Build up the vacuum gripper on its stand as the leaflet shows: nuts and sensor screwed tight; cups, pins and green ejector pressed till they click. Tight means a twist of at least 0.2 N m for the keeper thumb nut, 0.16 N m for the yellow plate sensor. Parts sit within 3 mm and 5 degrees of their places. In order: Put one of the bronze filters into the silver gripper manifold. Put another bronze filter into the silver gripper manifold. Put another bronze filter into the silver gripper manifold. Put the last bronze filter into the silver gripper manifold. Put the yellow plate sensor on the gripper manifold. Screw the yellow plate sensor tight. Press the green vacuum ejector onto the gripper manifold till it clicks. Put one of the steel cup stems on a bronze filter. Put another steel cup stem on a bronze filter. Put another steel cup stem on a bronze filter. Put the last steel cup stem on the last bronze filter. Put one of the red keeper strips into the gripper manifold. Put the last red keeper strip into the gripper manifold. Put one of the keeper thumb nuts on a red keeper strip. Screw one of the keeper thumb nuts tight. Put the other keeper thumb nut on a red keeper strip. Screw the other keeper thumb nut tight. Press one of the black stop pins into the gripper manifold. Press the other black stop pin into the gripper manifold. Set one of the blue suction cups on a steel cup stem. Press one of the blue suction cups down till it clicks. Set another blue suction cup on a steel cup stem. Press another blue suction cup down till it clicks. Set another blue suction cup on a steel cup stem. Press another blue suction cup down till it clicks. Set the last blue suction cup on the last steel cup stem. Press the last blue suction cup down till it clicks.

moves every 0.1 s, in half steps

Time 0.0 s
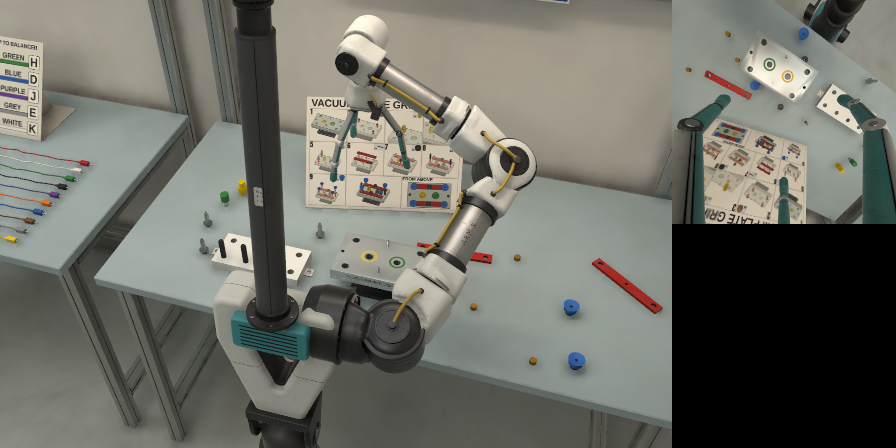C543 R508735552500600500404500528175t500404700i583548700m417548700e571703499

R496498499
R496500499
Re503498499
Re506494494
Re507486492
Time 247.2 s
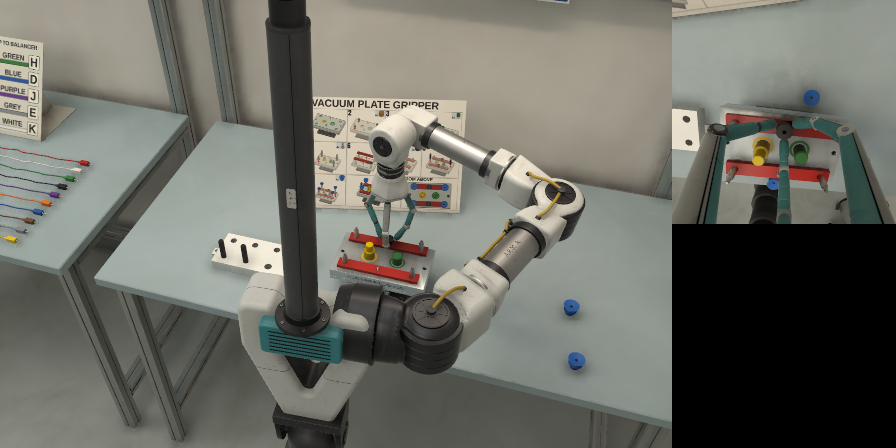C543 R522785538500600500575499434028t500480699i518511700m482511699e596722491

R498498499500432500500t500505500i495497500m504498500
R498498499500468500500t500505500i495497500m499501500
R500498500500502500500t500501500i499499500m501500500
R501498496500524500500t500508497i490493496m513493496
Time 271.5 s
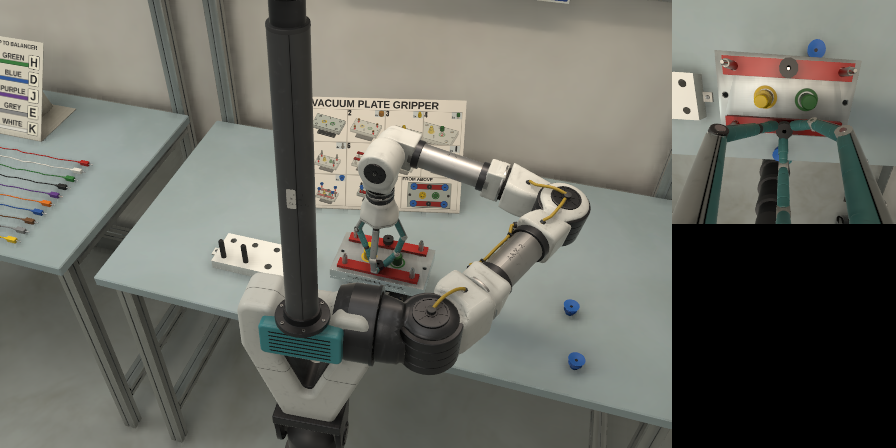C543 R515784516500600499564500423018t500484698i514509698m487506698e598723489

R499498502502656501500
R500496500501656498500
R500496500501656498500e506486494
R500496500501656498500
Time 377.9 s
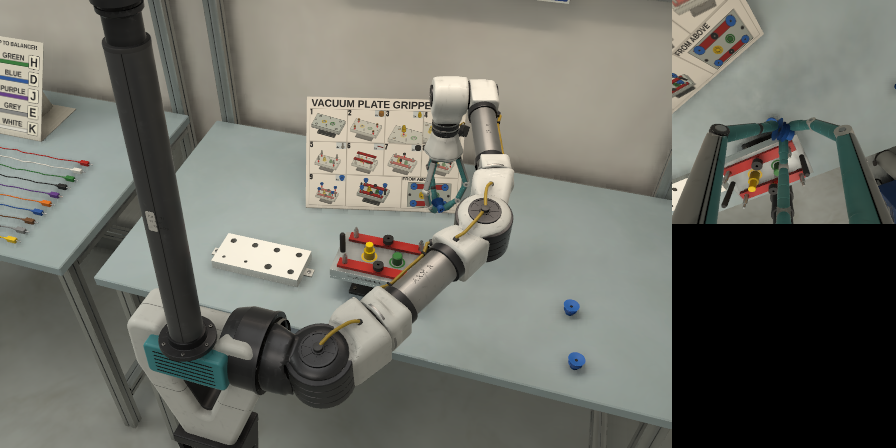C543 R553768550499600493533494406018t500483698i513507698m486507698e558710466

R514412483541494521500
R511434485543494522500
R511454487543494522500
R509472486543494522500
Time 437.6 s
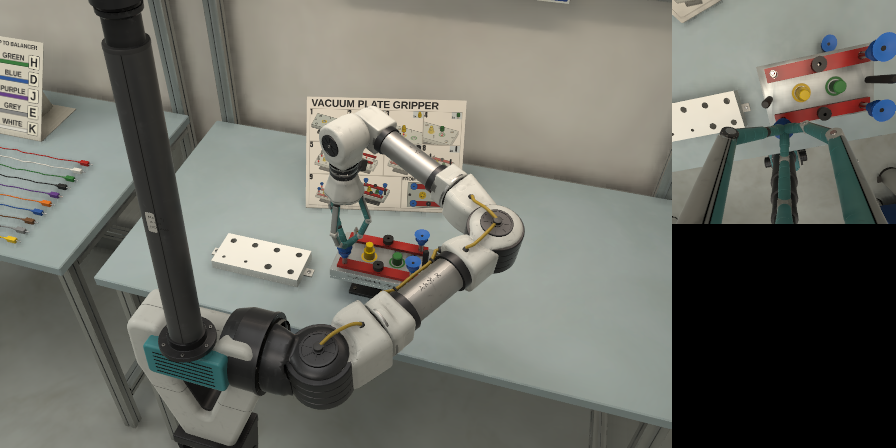C543 R497773523500600500551500414000t500494697i505502698m496502698e561713464

Rt500478502i519512502m479511501
hold
hold
hold
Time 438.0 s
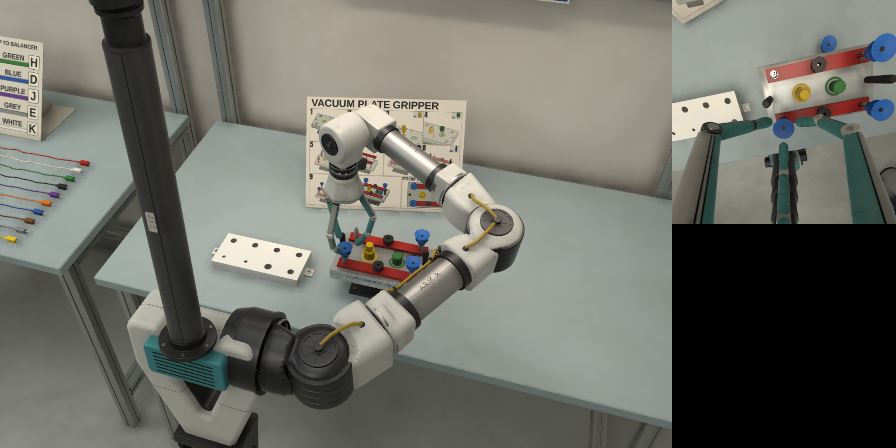C543 R496772523500600500551500414042t500473699i524514700m476513699e561713464

Rm500501500
R497500497
R497504497
R497512497
R496520499
R498522499
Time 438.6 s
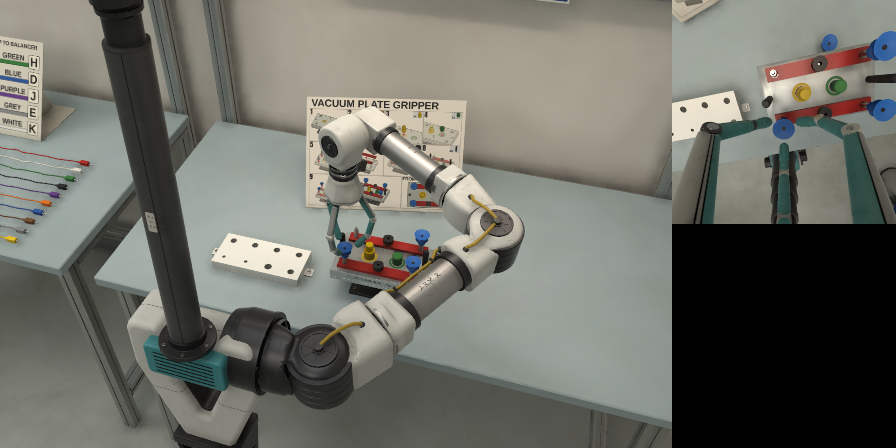C543 R496774523500600500551500414042t500473699i524514700m476514699e561714464

R498520499t500502500i497498500m502499500
Rt500504500i495497500m504498500
Rt500504500i495497500
Rt500504500m504498500
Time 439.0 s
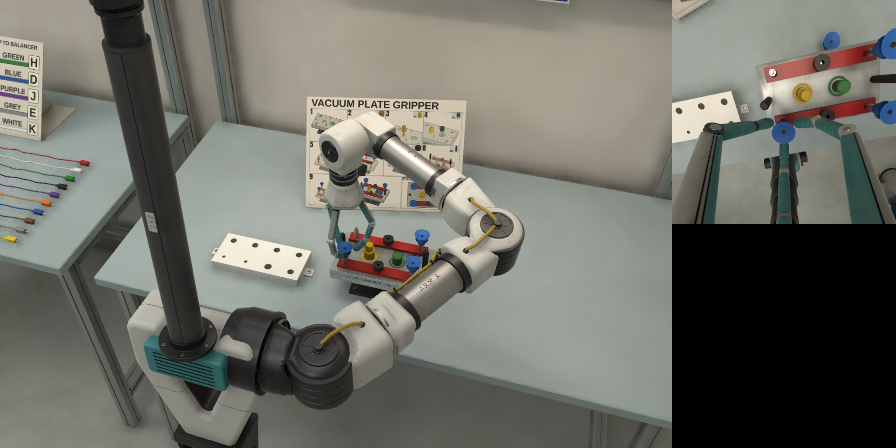C543 R496776523500600500551500414034t500476699i519511700m479512699e561715464

Ri496498499m503498500
Rt500511497i486492495m514492496
Rt500517494i478487491m522487492
Rt500514495i481489492m519489492
Rt500511497i484490494m517490494
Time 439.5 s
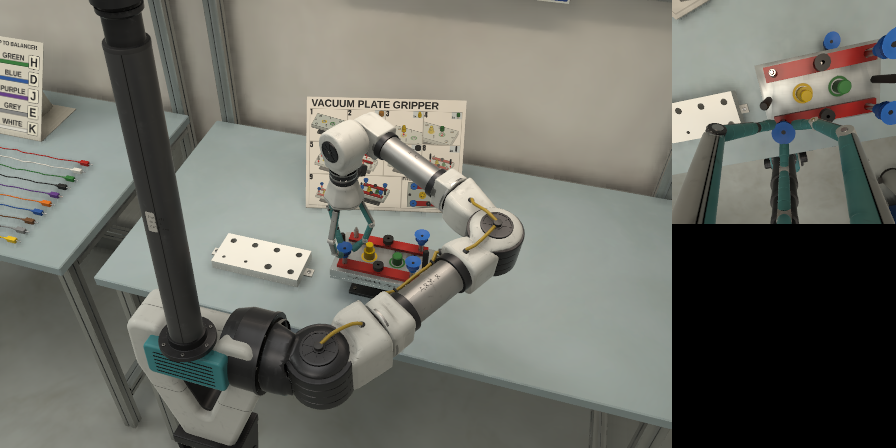C543 R496777523500600500551500414027t500480698i516509699m482511699e561715464

Ri485491495m516490494
R496494499i485491494
hold
R496492499
hold
Rt500512496i484490494m517490493
Rt500513496i482489493m519489493
Rt500514495i481489492m520488492
hold
Ri481489493
Rt500515496i480488492m522487492
Rt500516495i478487491m523486491
Rt500512496i483490493m518490493
Rt500504499i494497498m506496498
Rt500499500i501500500m499500500
Rt500499500i501501500m499501500
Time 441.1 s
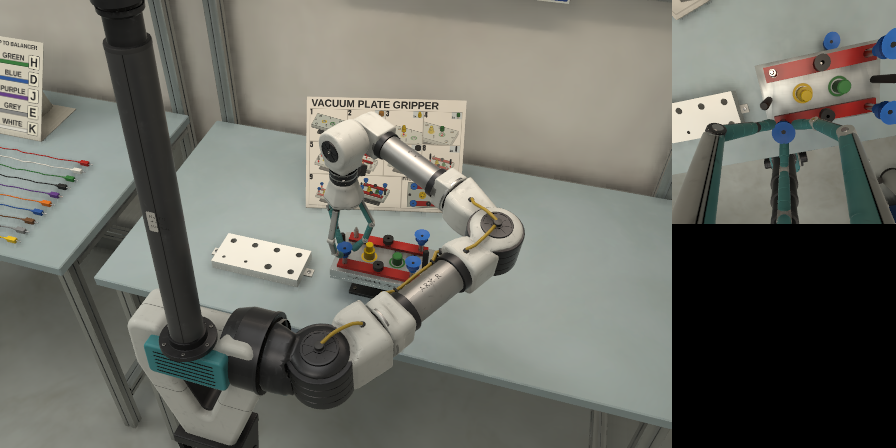C543 R496776523500600500551500414029t500479699i517510699m481512699e561715464

R496492499t500498500i501501500m499501500
R498474499500502500500t500498500i501501500m499501500
R505452504500504500500i501500500m499501500
R524440522498516499500t500493500i508504500m494503500e500468494
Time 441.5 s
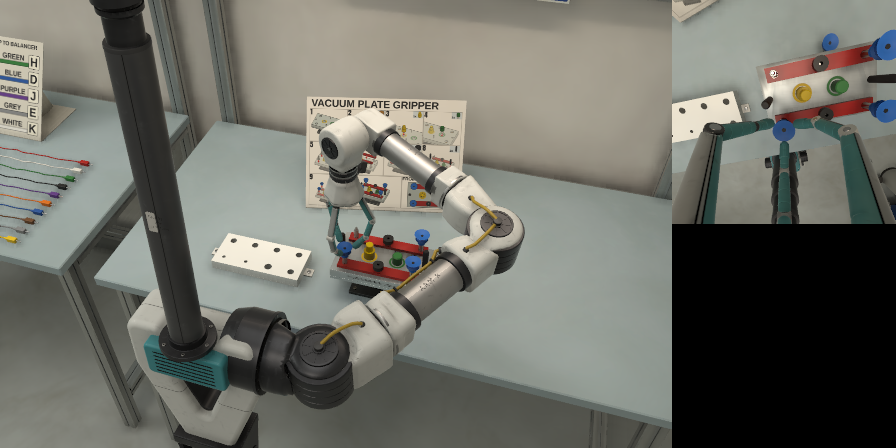C543 R497773523500600500550500414034t500477699i519512699m479513700e561714464

R550444541496528499500e496472499
R571468560496540501500t500495501e498486499
R584492573496544501500e496500505
R591516577496548501500e495510509
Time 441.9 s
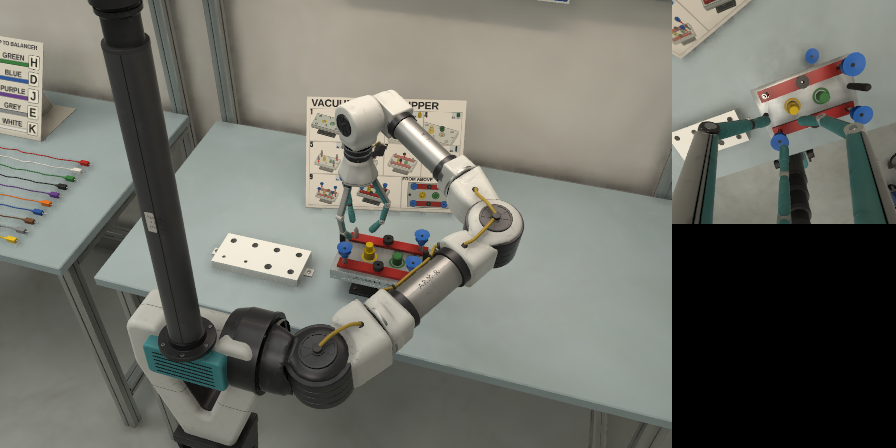C543 R506767531499600498535498406049t500470700i527516699m473516700e560710464

R593532577496548499500t500499500
R591548577496550499500
R591558577496550499500
R591568577495550496500
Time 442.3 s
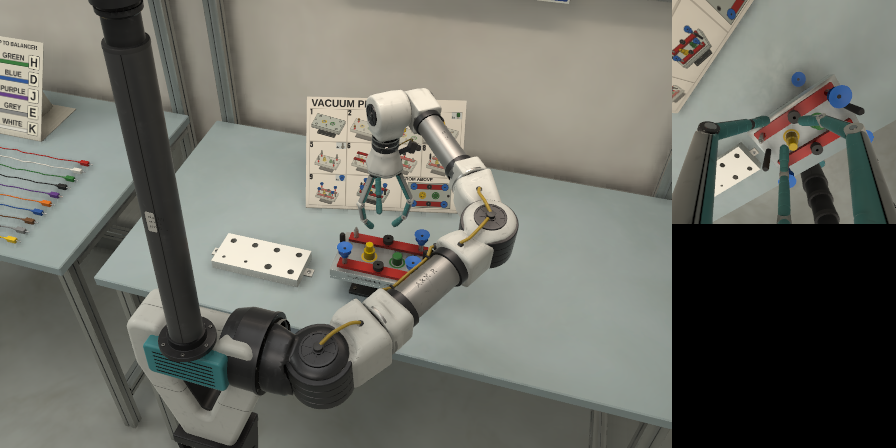C543 R520773543498600495509495401049t500469700i527516699m473516700e558713466

R590576574495548496500
R585588571495546496500
R580596567497542497500
R570606558497536495500
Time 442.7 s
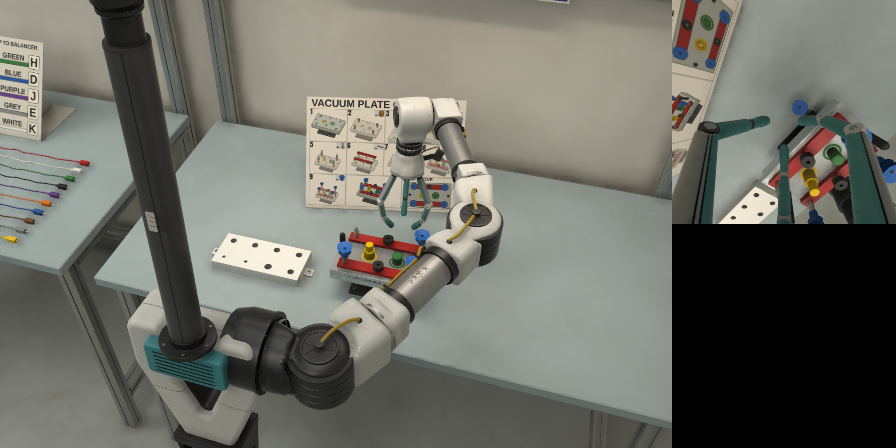C543 R534786554497600491484491402049t500469700i527516699m473516700e553719473

R556612547499530496500
R537604530501522496500
R522590517
R510560507
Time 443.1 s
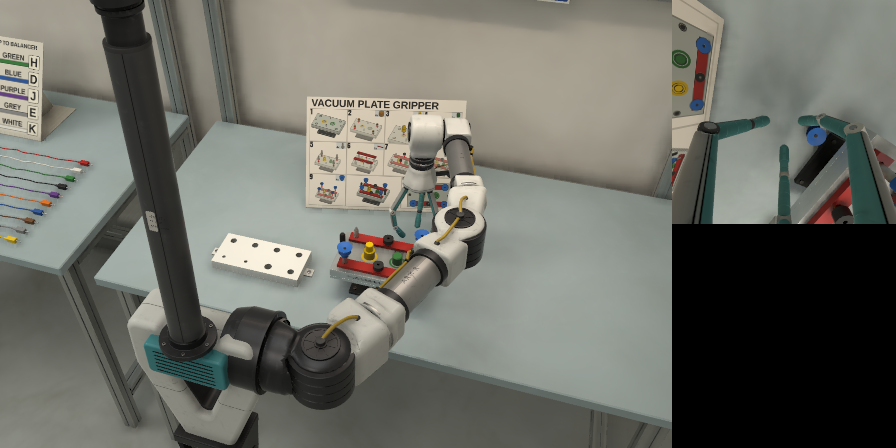C543 R541803561497600491471490405049t500469700i527516699m473516700e548727478

hold
R498512499
R496502499500500500500
hold
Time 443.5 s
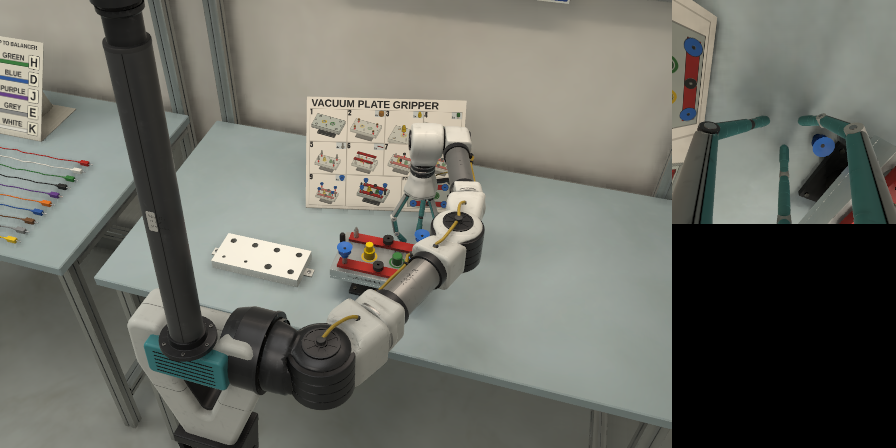C543 R542807561498600491470491405049t500469700i527516699m473516700e548729478

hold
hold
hold
R497496484
R497498470
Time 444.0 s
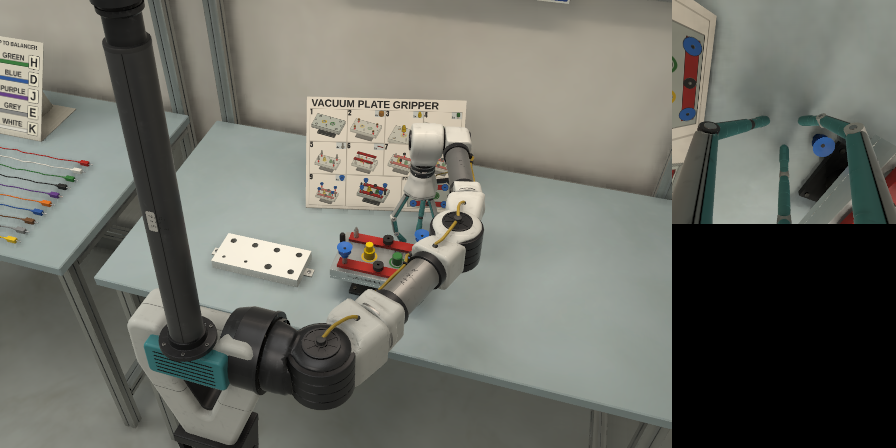C543 R542808561497600491470491405049t500469700i527516699m473516700e548729478

R499498458500502500500
R498498453
R492498453
R487500454
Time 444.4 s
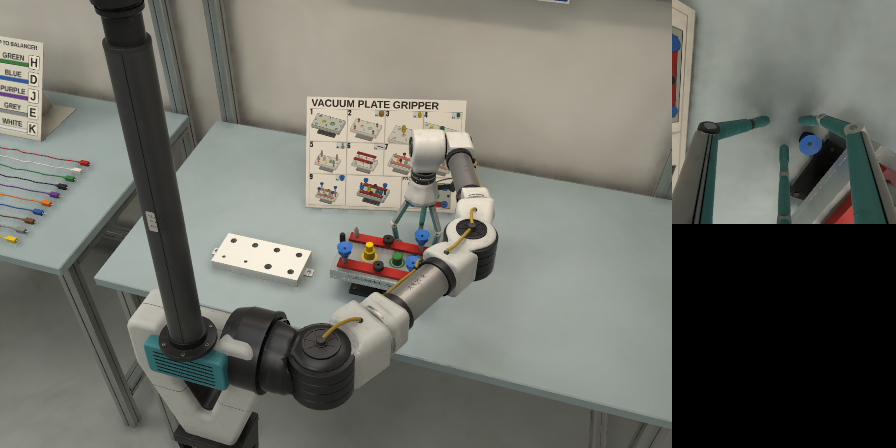C543 R542808555497600491469491405049t500469700i527516699m473516700e554729472

R485500455500500500500
R486500458
R489500469
hold
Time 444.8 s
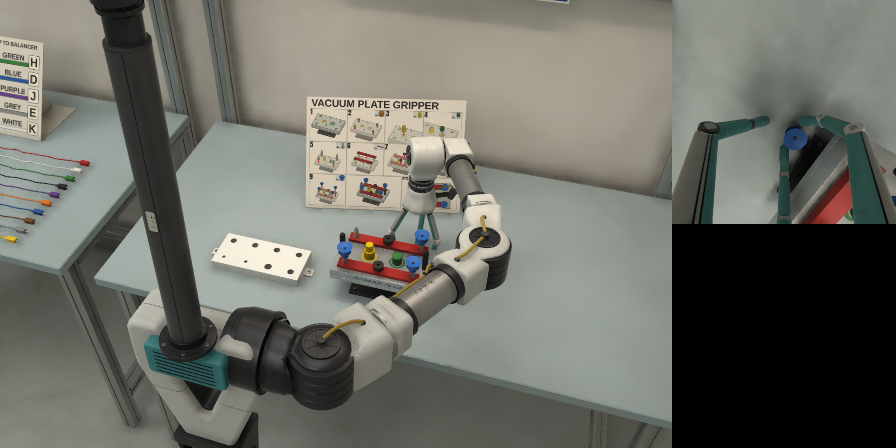C543 R540808549498600492469491405049t500469700i527516699m473516700e559729467

hold
hold
hold
Rt500505500i496497500m504497500
hold
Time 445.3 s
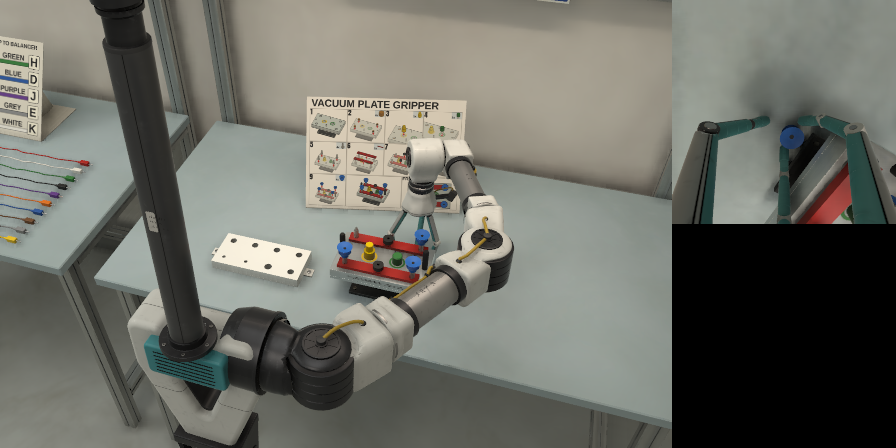C543 R540808548497600491469491405047t500470700i526515699m474515700e559729466

Rt500505500i496497500m504497500
Rt500501500i499499500
Rt500506498i493496498m507496498
Rt500502500i498499500m502499500
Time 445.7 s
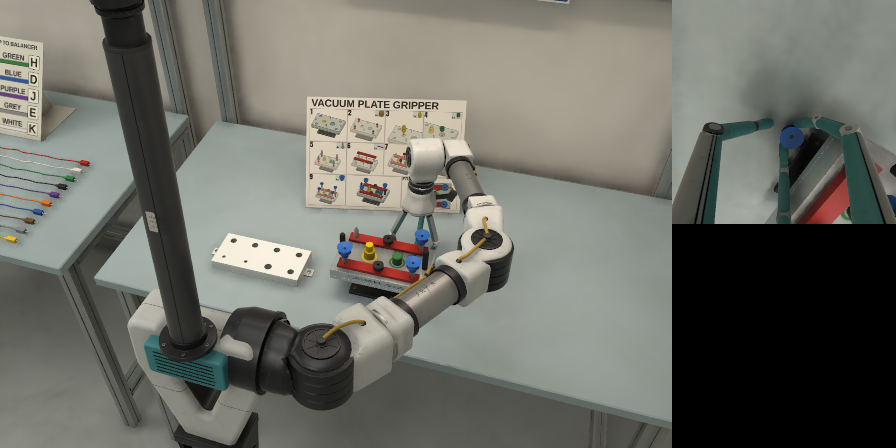C543 R540808548497600491469491405035t500476699i521512699m479512699e559729466

Rt500502500i497499500m503499500
Rt500503500i495498499m506498499
Rt500500501i500501500m500501500
hold
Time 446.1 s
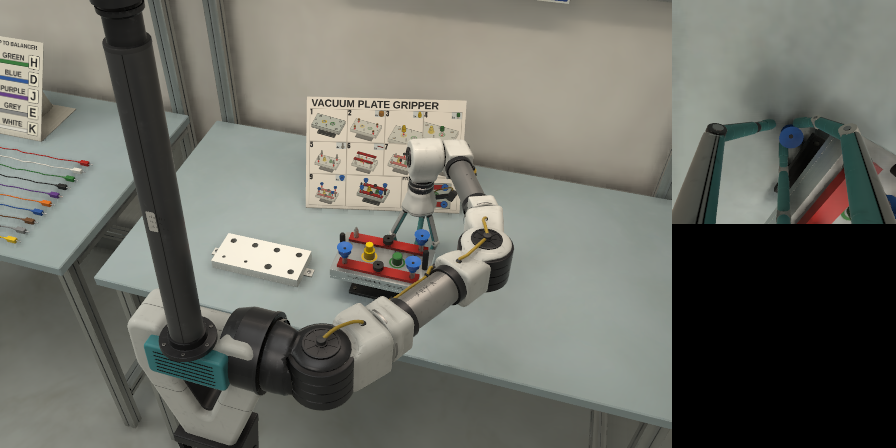C543 R540808548497600491469491405031t500479699i520511699m480511699e559729466

hold
Rt500499500i499501501
Ri499500500
R498496499
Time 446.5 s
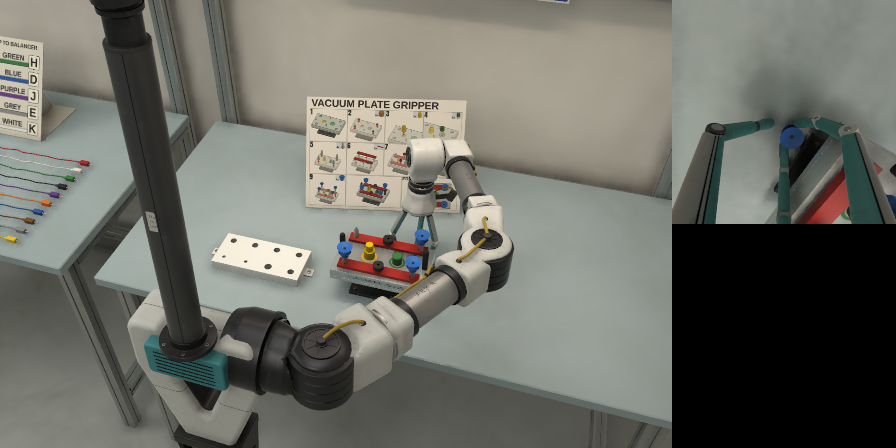C543 R540808548497600491469491405035t500477700i521512700m479512699e559729466

R499492502
R503490509m501500500
R509492518
R514494523
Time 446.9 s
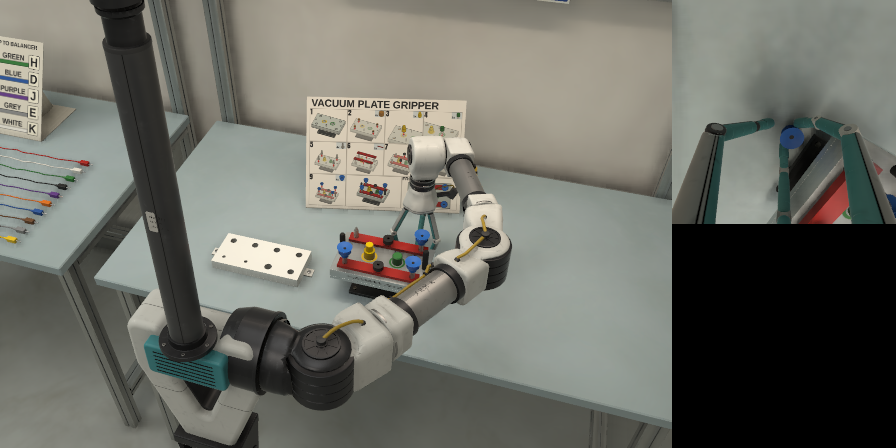C543 R541808549497600491469491405035t500477700i520512699m479512699e558729467

R515496526
R512498521
R507500513i499499500m502499500
R502502507t500495499i505502500m496502500
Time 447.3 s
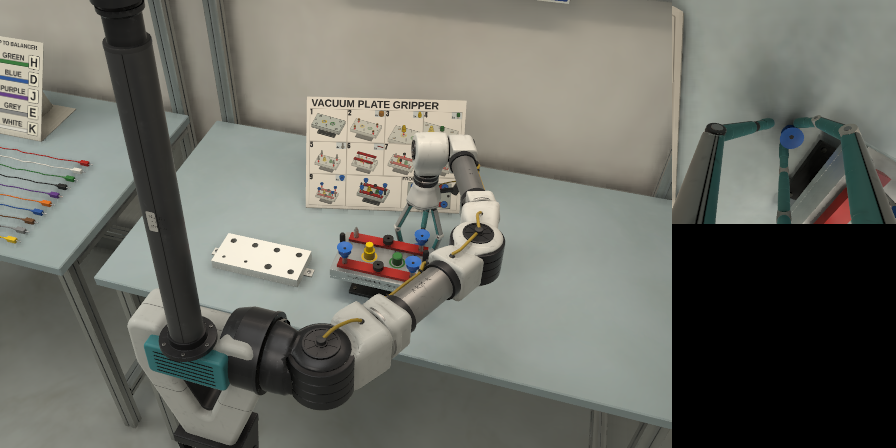C543 R543808553497600491469491405034t500476700i521512699m479512700e556729470

Rt500492499i508504500m493504500
Rt500494500
Ri502502500m497502500
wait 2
R497494491505500497500
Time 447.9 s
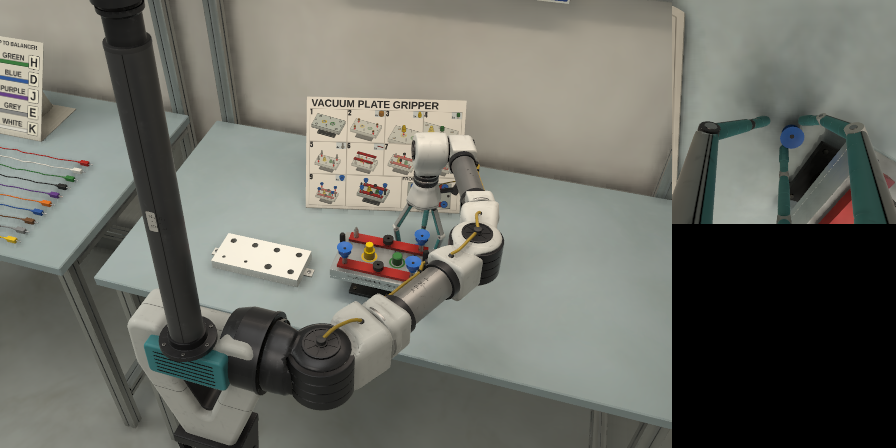C543 R543808553497600491469491405050t500469700i527516699m473516700e556729470

R493490483509500497500
R492484479514498496500
R491482476514498496500
R493486483511498497500
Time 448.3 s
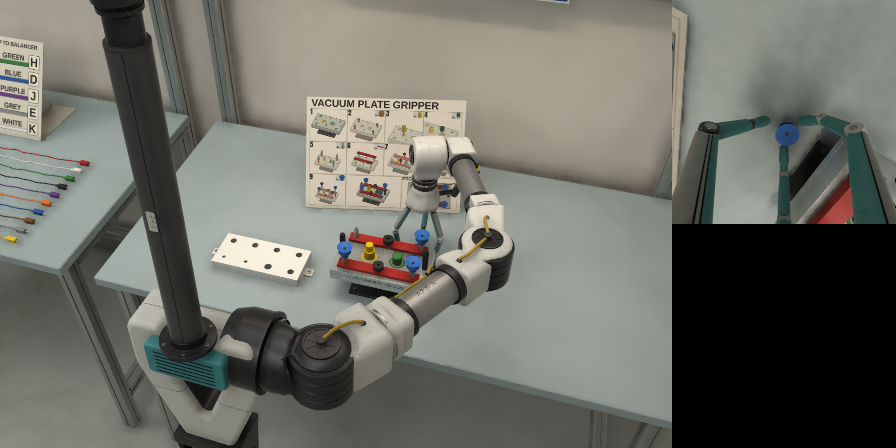C543 R543807551499600496469496405049t500469700i527516699m473516700e560728465

Rt500503500i498498500m503499500
Rt500505500i493496500m507496500
R496496499500498500500t500505500i496497500m504497500
R496498499t500505500i496498500m504497500
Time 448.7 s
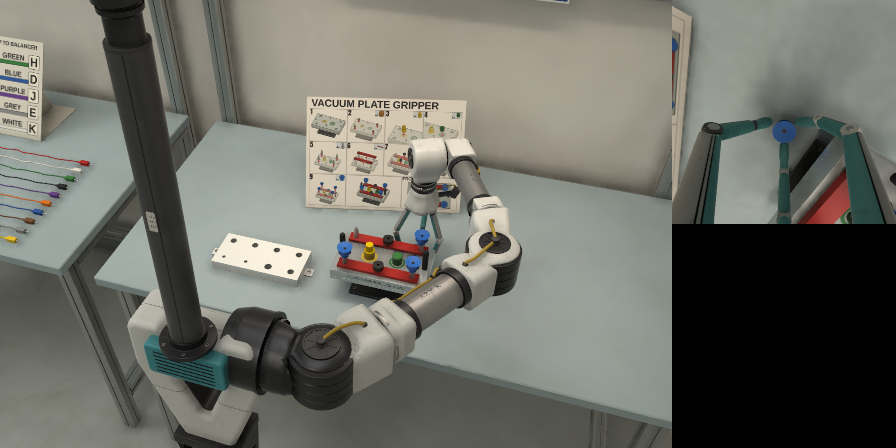C543 R542806550500600500470500405038t500474700i522513699m478513700e562728463

R496498499500500500500t500501500i499500500m501500500
Rt500507498i490495497m510495497
Rt500502500i498499500m502499500
Rt500506498i493496498m507496498
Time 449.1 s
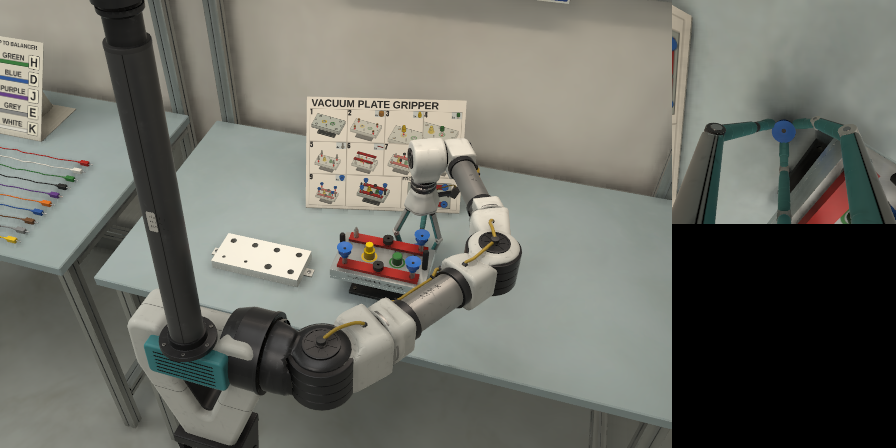C543 R542806550500600500470500405030t500478699i518511699m482511699e562728463

Rt500516495i481489493m519489493
Rt500525491i470482486m531482486
Rt500521493i473484488m527484488
R497492497t500518494i476485490m524485490
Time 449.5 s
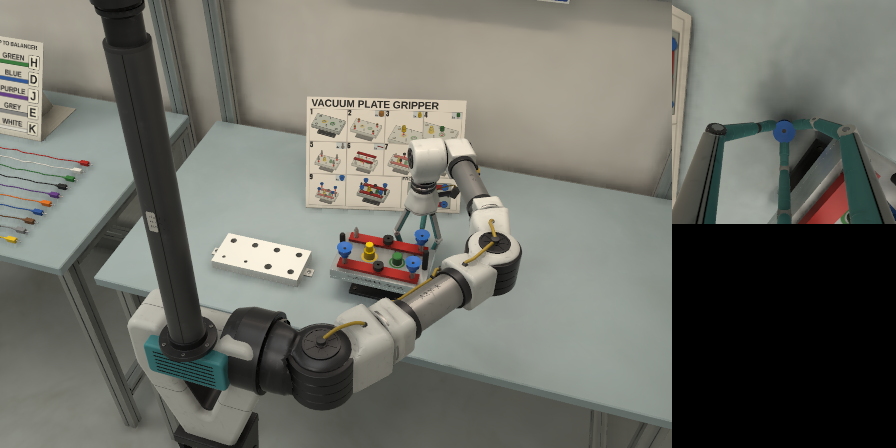C543 R542806550500600500470500405025t500481698i516510698m484510698e562728463

R496472499t500516495i478487491m522486491
R494446498t500515495i480489492m521487491
R484414497t500514496i480489493m520488492
R473390494t500513496i481490493e497448503
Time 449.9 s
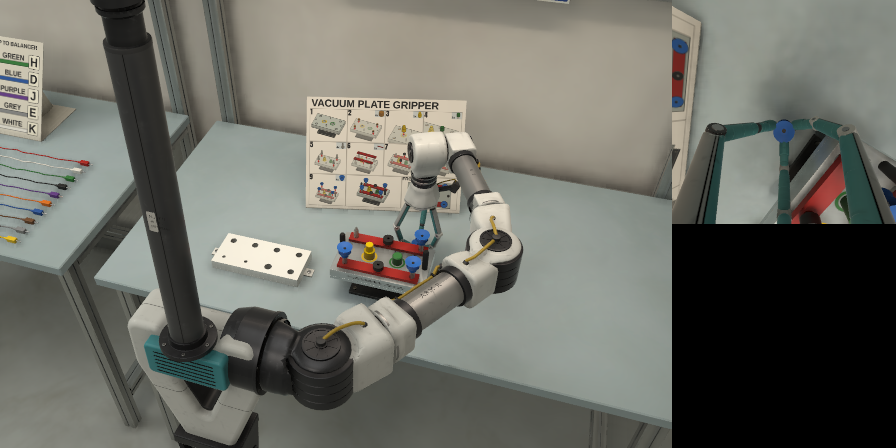C543 R542800550500600500470500405025t500481698i516509698m484510698e562725463

R454376492t500508498i488494496m513492495
R437374488m512493496
R418382487t500508498
R406392485
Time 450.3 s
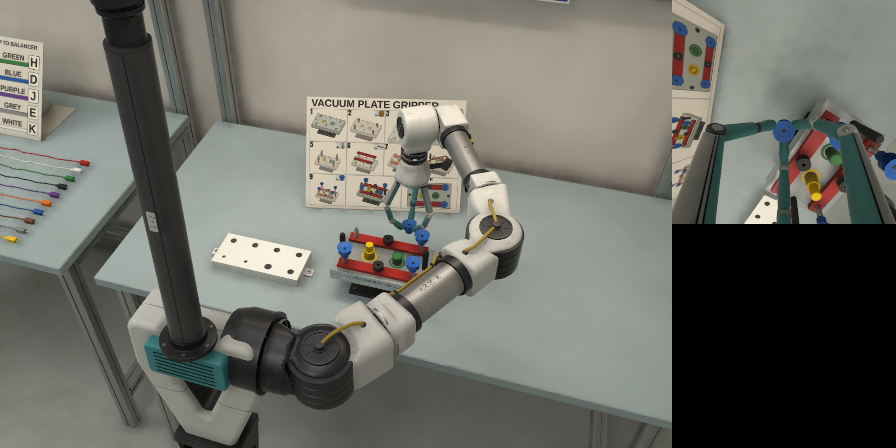C543 R534782549500600500470500405026t500481698i516510698m483510698e561716464

R395404482
R383418480
R374438479
R372460479t500508498i489494496
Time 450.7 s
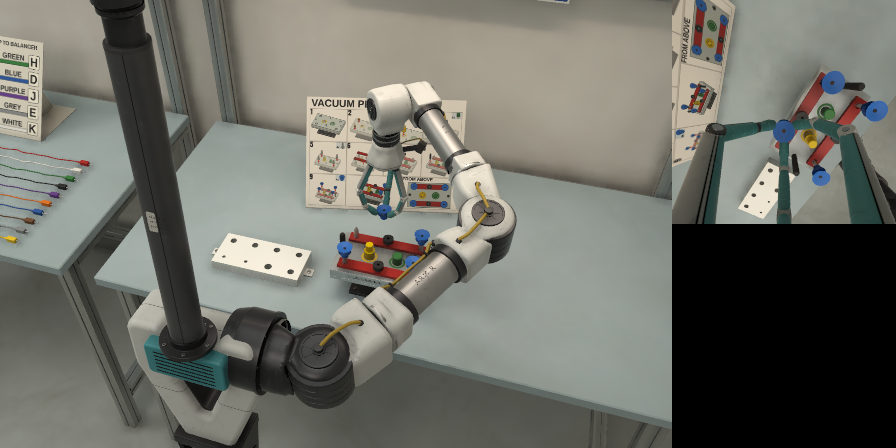C543 R517769546500600500470500405026t500480698i516510698m483510698e557710468

R397492482
R428518488
R461526492
R480520496
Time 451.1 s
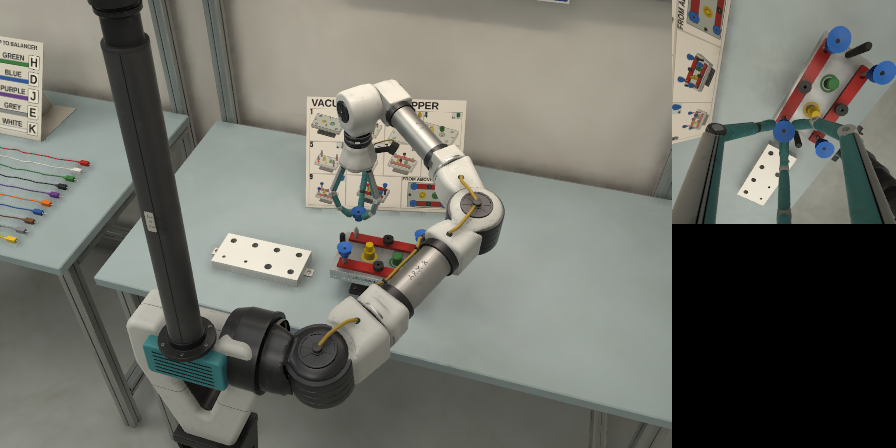C543 R504769544500600500470500405026t500480698i517510698m483510698e553710471

hold
hold
hold
Ri487494496
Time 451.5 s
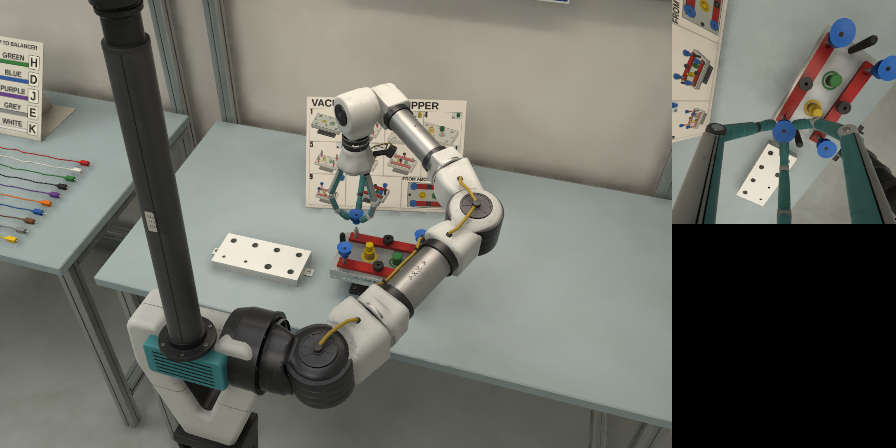C543 R503770544500600500470500405027t500480698i517511698m483510698e553711472

hold
hold
R499504497
R499510497
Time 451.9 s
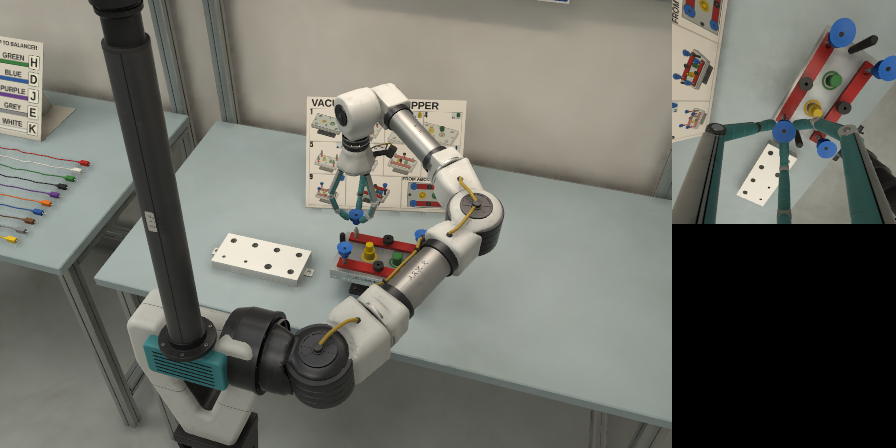C543 R503771544500600500470500405027t500480698i517511698m483510699e553711472

R499514497
R498516499i487492496m514493495
R496516499
R496518499
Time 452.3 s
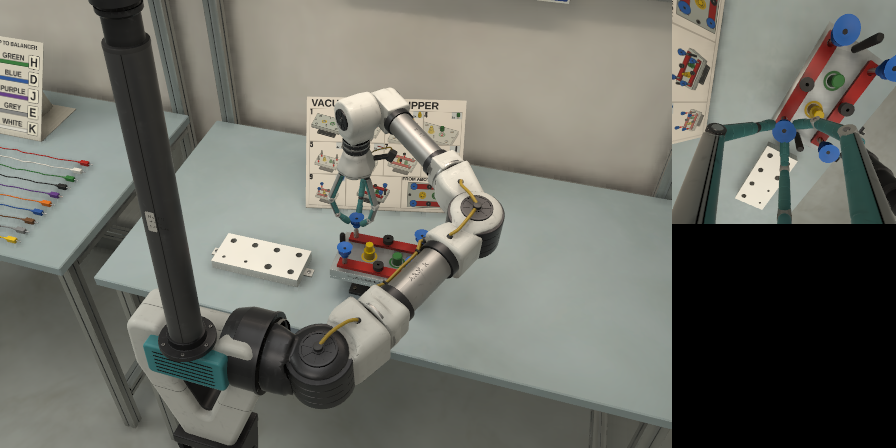C543 R503774544500600500470500405027t500480698i518511698m484511699e554712472

R496518499
R499516497
R499512497
Rm512492496
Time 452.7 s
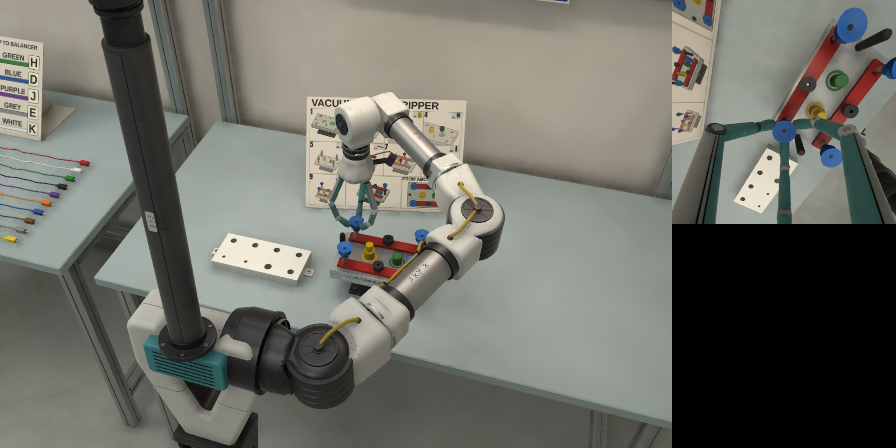C543 R503776544500600500470500405027t500480698i518511699m484511699e554714471

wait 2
Rt500507498i490494496m510494496
R498498499t500502499i497498499m504498499
Rt500499500i501500500m500501500
R498496499t500499500i501501500m499501500
R496488499t500498500i502501500m499501500
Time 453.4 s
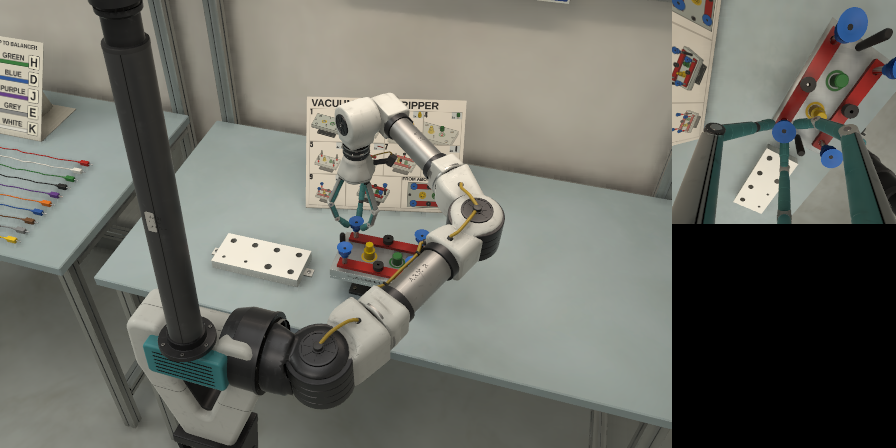C543 R503776544500600500470500405031t500478698i519512699m482511699e554714471

R496478499t500498500i502501500m498501500
R496470499t500497500i503501500m497501500
R496468499t500500501i499499501m501499501
Rt500502501i498498501m503498501
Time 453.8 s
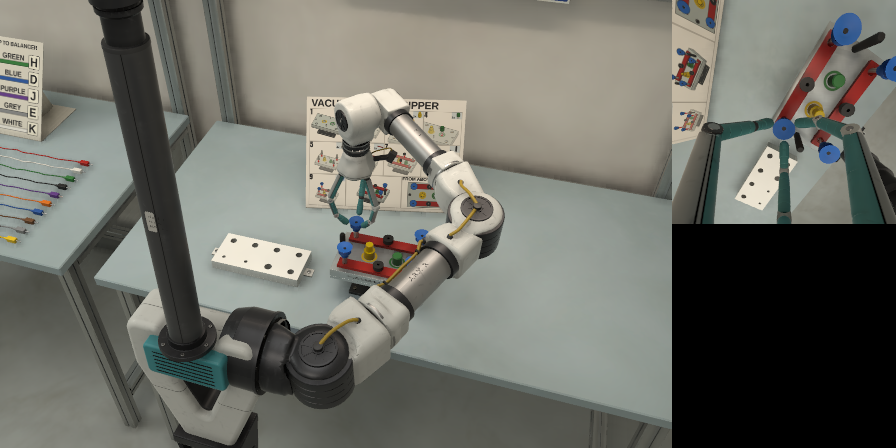C543 R503773544500600500470500405036t500476699i521513699m479512699e554712472

R496484499501498498500t500503501i497498501
Rt500504500i496497500m505497500
R498494499501500498500t500505500i495497500m505497500
Rt500505500i495497500m505497500
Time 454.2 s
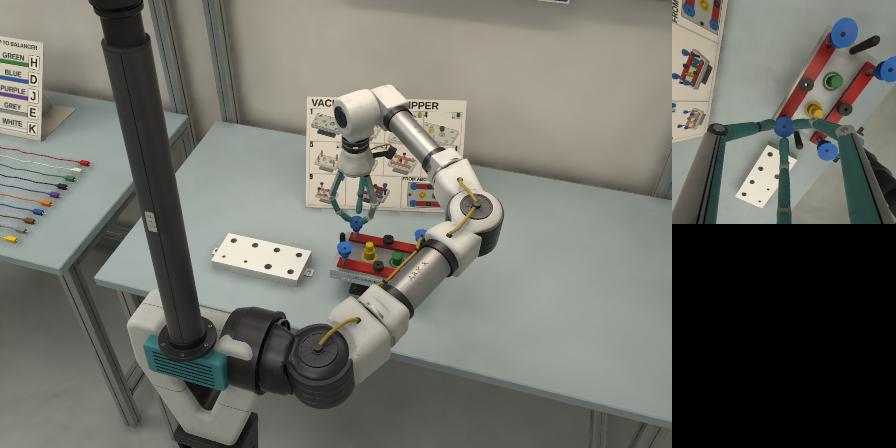C543 R503772544500600500471500404026t500480699i517510700m484509700e553711472

R499498497500500500500t500505500i496497500m505497500
Rt500505500i495497500m505497500
R497498497500502500500t500505500i495497500m505497500
R496498499t500505500i495498500m505497500
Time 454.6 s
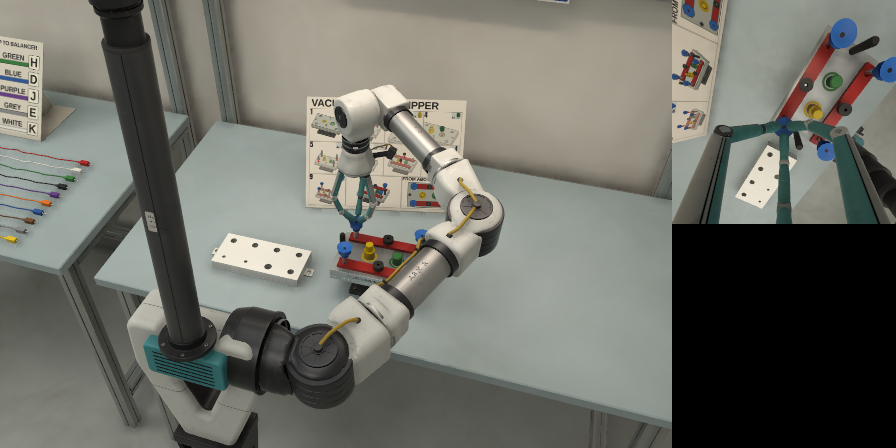C543 R503772544500600500470500404009t500488699i510505700m492505700e553711472

Rt500505500i495498500m505497500
Rt500505500i495497500m505497500
Rt500505500i495497500
Rt500505500
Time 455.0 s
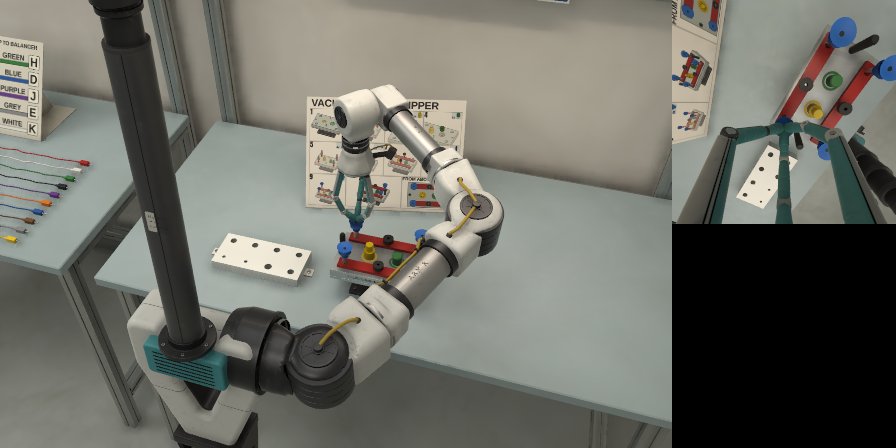C543 R503772544501600500470500405000t500494700i506503701m495503701e553711472

Rt500506498i491495496m510494496
Ri492495496m508495496
R498502499t500505498
R499506497
R499508497i492496497
R497510497
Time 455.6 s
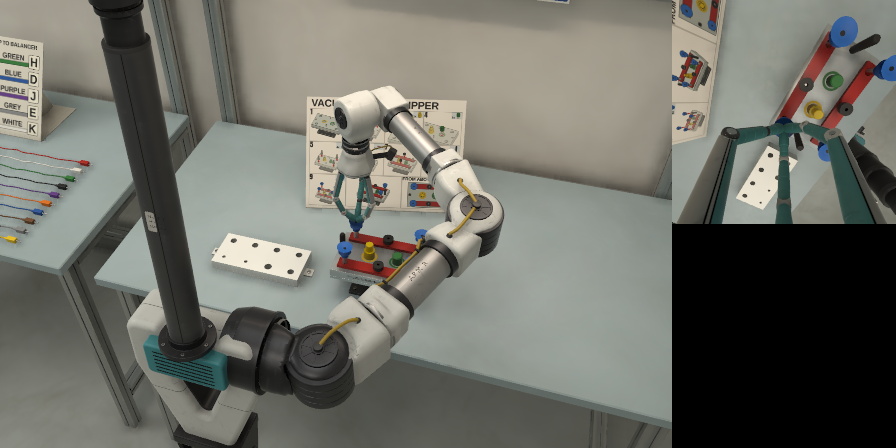C543 R503772544501600500470500405000t500494700i505503700m496502700e553712472

R496510499
R496512499
R498516499
R498520499t500510496i487493495m513493495
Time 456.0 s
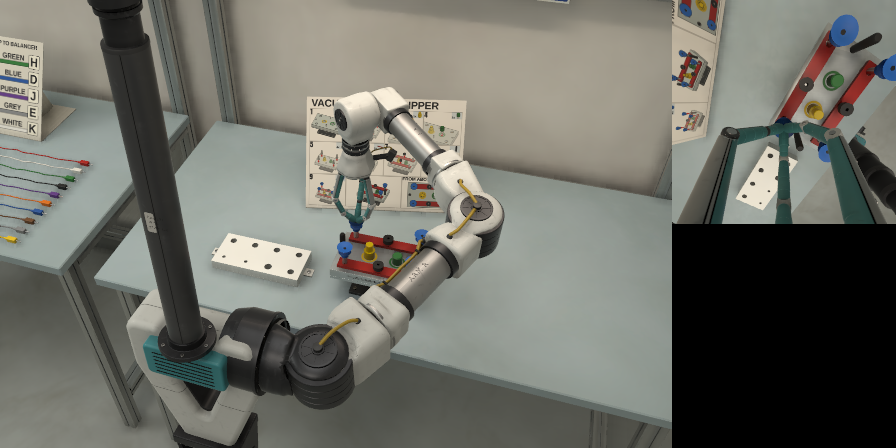C543 R503773544500600500469500405000t500494700i505502700m496502700e553712472

Rt500519492i475486488m525486488
Rt500528486i464480479m536480479
hold
Rt500527487m535480480
Rt500526488
hold
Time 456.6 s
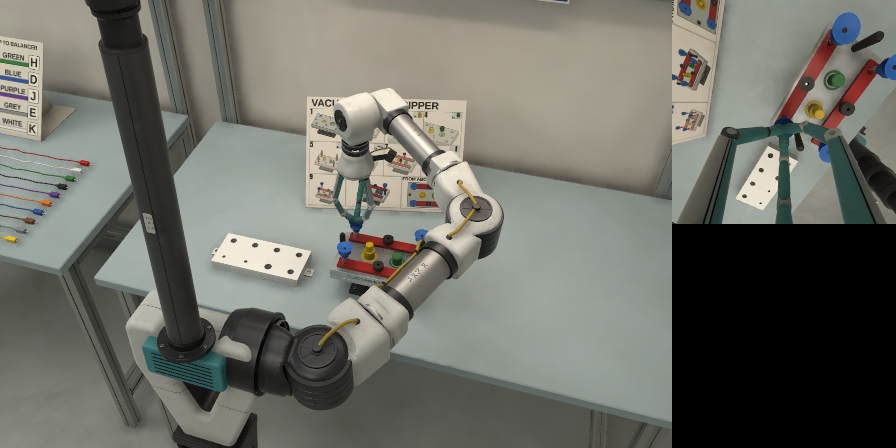C543 R503773544500600500470501405000t500496698i504502699m497502699e553713472

hold
R500510500
R500504500
R500498500t500519492i474486487m526485487
R499492497t500514494i480489490m520489490
R499490497t500504497i490494494m510494494
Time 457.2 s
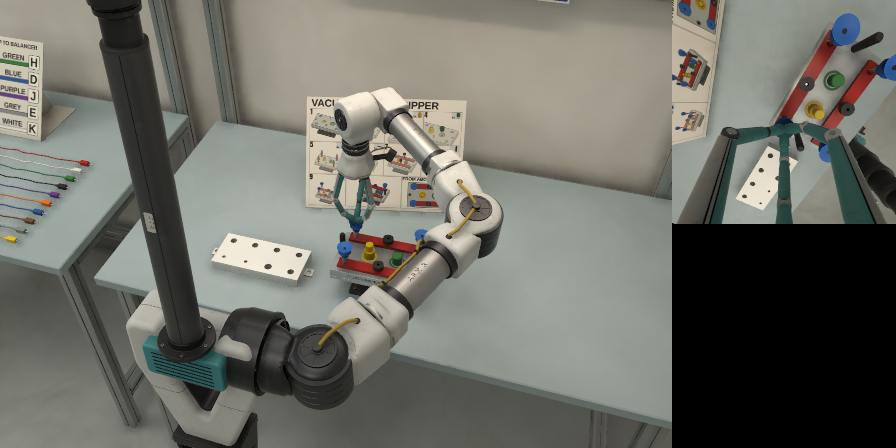C543 R503773544500600500470500405000t500496698i504502699m496503699e553712472

Rt500487500i508504499m492505499
R496490499502498501500t500477501i520512501m480512501
Rt500478502i520513502m479513502
Ri513508501m486508501
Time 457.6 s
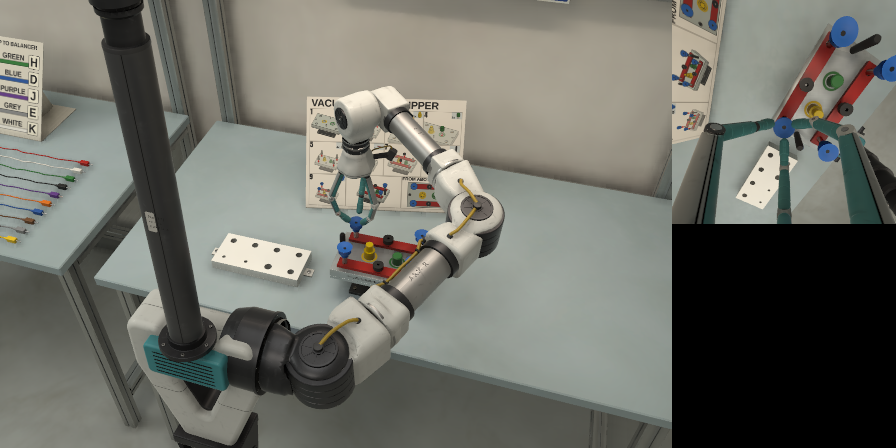C543 R503772544500600500470500405029t500477699i517510699m483510699e553712472

R496496499500500500500t500497500
Rm499500500
R497498497t500501500m501500500
R499500497m501499500
R499504497t500501500i499499500
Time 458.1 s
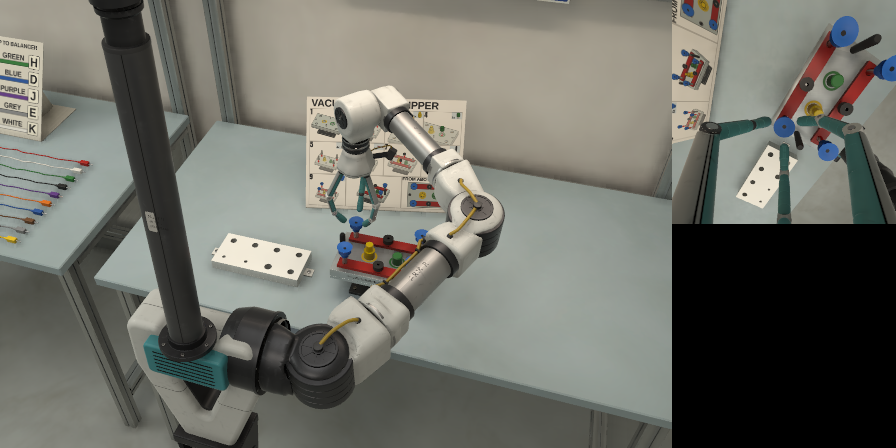C543 R503772544500600500470500405045t500471699i525515700m475515700e553712472

R498512499
R496520499
R496522499
R496520499t500502500i497499500m503498500
